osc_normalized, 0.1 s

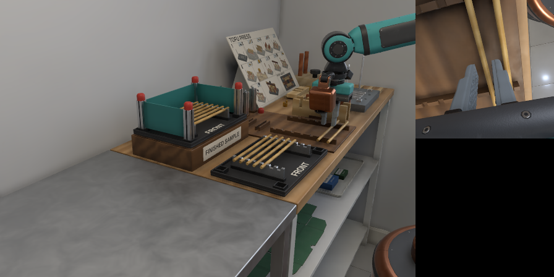R 431 241 52, 0 0 -100, -98 -21 0, 20. Base. Camera -117 1295 439, 67 -65 -36, -70 -71 -1

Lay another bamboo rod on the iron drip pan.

[-0.001, 0.001, -0.037, 0.000, 0.000, 0.000, 0.64, 0.000, 0.000, 0.000]
